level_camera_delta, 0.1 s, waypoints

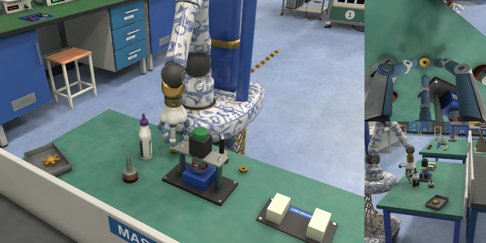R -35 668 1010, -1 100 0, 83 1 -55, 39, tips 0 -28 147, 24 14 146, -24 14 147. Base. Camera 715, -1 50 86, 100 1 0

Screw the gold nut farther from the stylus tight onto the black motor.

R498524499500500500501t500500500i501500500m500500500 B500500500
